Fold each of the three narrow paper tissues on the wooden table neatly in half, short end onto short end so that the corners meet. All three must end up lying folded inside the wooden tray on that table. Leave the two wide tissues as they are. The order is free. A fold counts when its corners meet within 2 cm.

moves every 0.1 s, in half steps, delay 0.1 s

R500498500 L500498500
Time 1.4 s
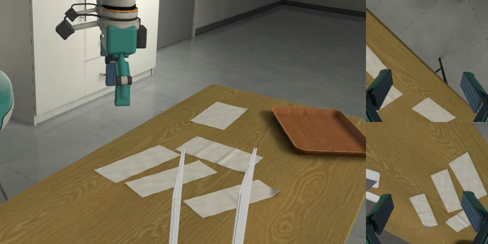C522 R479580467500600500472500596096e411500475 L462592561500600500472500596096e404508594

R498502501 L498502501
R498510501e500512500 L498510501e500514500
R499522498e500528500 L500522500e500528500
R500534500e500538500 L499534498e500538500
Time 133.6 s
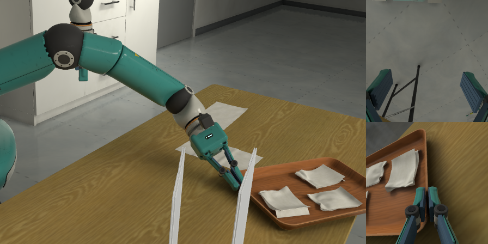C522 R543631487559552438419543460004e448568502 L435620615500600500472500596096e371532626

R548496521498472501500
R547496526498470501500
R545498533499470503500
R543498538498472501500
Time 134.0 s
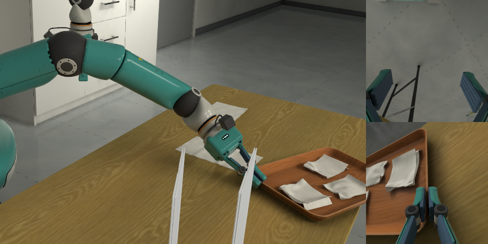C522 R554630492570552451429543444004e450572502 L435620615500600500472500596096e371532626

R543498542498474501500
R542498547498474501500
R541496549497472499500
R536496553497472499500
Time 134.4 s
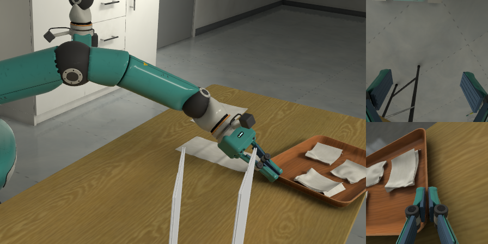C522 R564631501578553466441543431004e452578504 L435620615500600500472500596096e371532626

R531496557498474501500
R528496560498476501500
R526498561498476501500
R519498561496476499500
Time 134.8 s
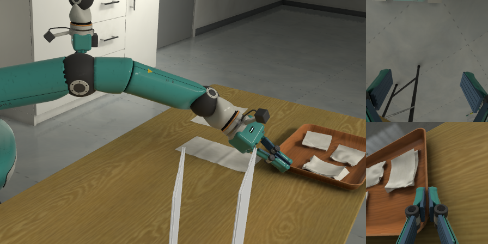C522 R572630513583552482455544422004e455585509 L435620615500600500472500596096e371532626

R510496564496476499500
R501496568498474501500
R497496563497474499500
R495498553497478499500
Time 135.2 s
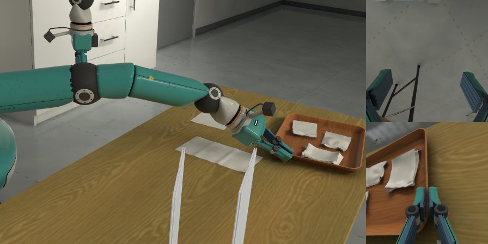C522 R575630527585552496470544415004e456591514 L435620615500600500472500596096e371532626

R498496541497482499500
R497496522
hold
R500496500
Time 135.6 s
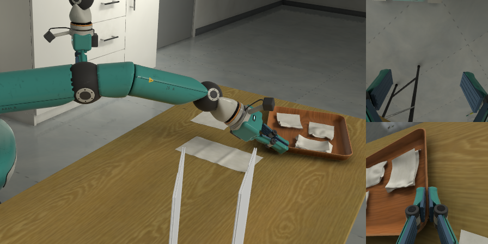C522 R574631537585552507480544412004e455591516 L435620615500600500472500596096e371532626

hold
hold
R499498498496498499514
hold
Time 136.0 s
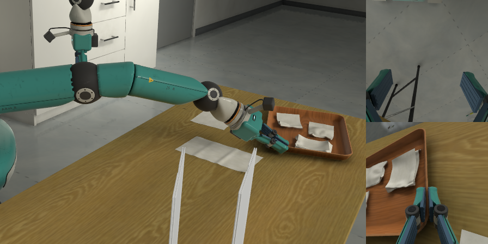C522 R574630537585552507481544412004e455591516 L435620615500600500472500596096e371532626

hold
hold
hold
hold
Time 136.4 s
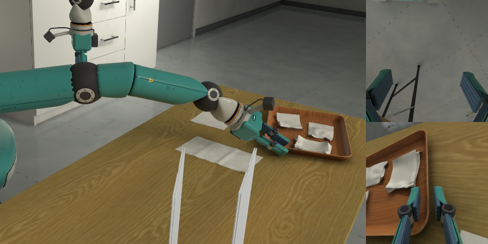C522 R574631537585552507481542411020e455591516 L435620615500600500472500596096e371532626

R498496501
R497490499
R496482495
R492468494500500500503
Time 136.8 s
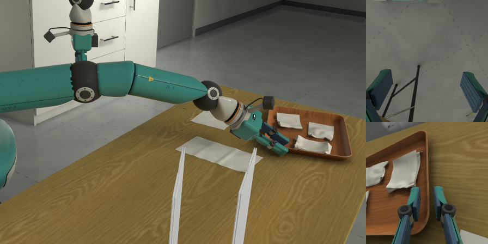C522 R574630536585552507481542411020e455590516 L435620615500600500472500596096e371532626

R487456498503502501503
R478454504510504503503
R475464507517506507500
R477478508525510510500
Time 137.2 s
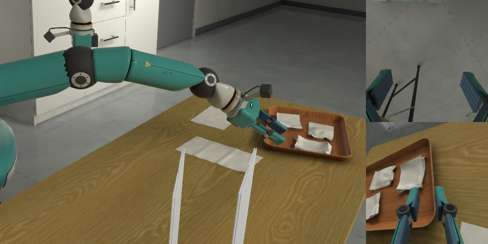C522 R571621536584553508479546414023e453582513 L435620615500600500472500596096e371532626

R480492509529512511500
R481496511531512510500
R481498511532514512500
R481496511532514512500
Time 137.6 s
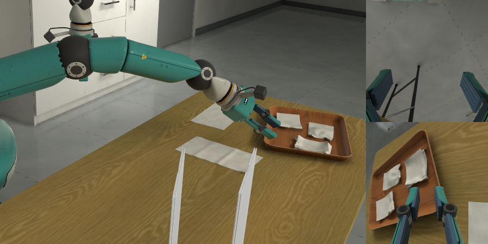C522 R566620539580558513465564431023e451575512 L435620615500600500472500596096e371532626

R479498512532512512500
R479498512532512512500
R481500511532512512500
R481500511532512512500
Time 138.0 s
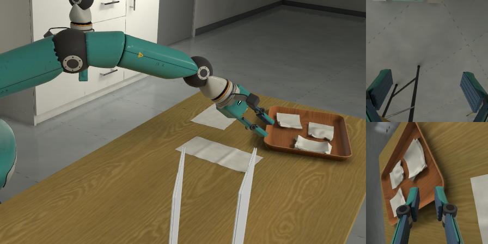C522 R562620542577561519455574450023e450572510 L435620615500600500472500596096e371532626

R482500509531514510500
R484502510531512510500
R490508508529510511500
R499526504517506507500
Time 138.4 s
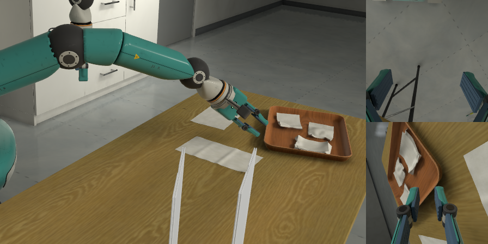C522 R559621544574561527445579473023e448569508 L435620615500600500472500596096e371532626

R507544502505502502500
R518534496
R526514491
R532502489502500493500
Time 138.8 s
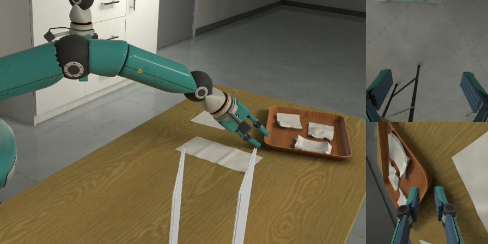C522 R562629543574561528442579479023e451575508 L435620615500600500472500596096e371532626

R535500490505500485500
R538498489509500478500
R542496487510500473500
R540496486508500476500
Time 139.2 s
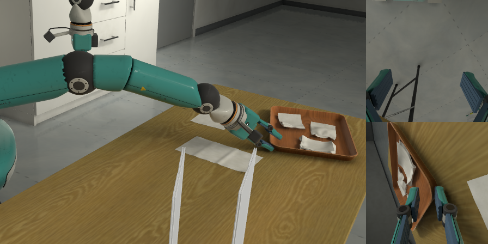C522 R570629541580551531453586482023e454583508 L435620615500600500472500596096e371532626

R535498485507500478500
R525496491505500483500
hold
R501494502501500497500
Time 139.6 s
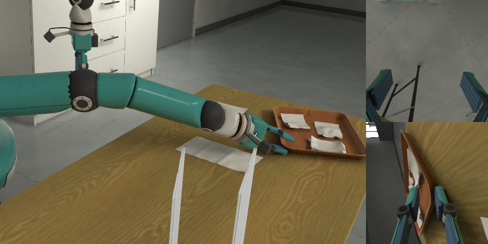C522 R576630538586538533464592486023e456593508 L435620615500600500472500596096e371532626

hold
R500496500
hold
hold
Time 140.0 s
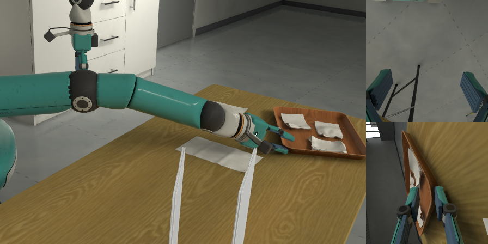C522 R576629539587537533465593487023e456593508 L435620615500600500472500596096e371532626

R489494500499500504500
R473490497496500512508
R460472495493500517500
R451456492492500520500
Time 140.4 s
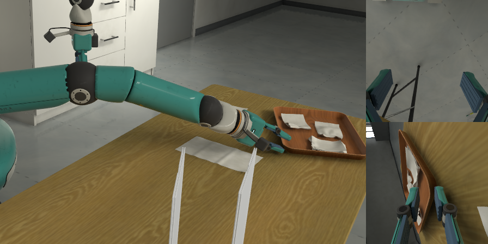C522 R573628538584543532460590485023e455588507 L435620615500600500472500596096e371532626

R446444485492500520525
R444430479492500520500
R446422472493500517540
R447420464495500515532
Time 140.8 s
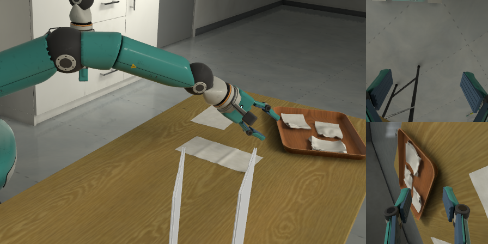C522 R561615535577556529448583480054e449570503 L435620615500600500472500596096e371532626

R453428462496500512535
R461440469497500510500
R474458480498500507500
R488480489
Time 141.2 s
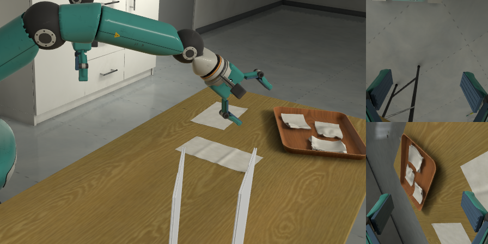C522 R552601528573563528441578478096e440557498 L435620615500600500472500596096e371532626

R497494497
hold
hold
hold
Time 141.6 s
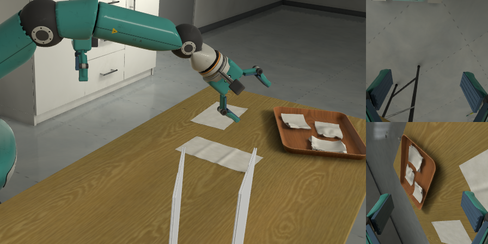C522 R551600527572563527440577478096e439555497 L435620615500600500472500596096e371532626

hold
hold
hold
hold
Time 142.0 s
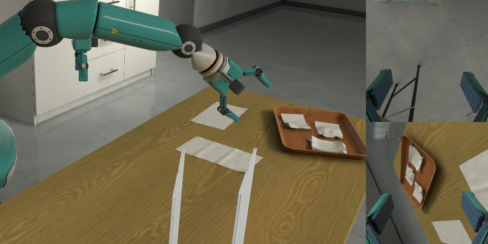C522 R551600527572563527440577478096e439555497 L435620615500600500472500596096e371532626

hold
hold
hold
hold
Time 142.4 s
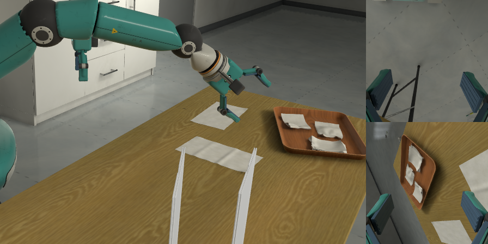C522 R551600527572563527440577478096e439555497 L435620615500600500472500596096e371532626

done
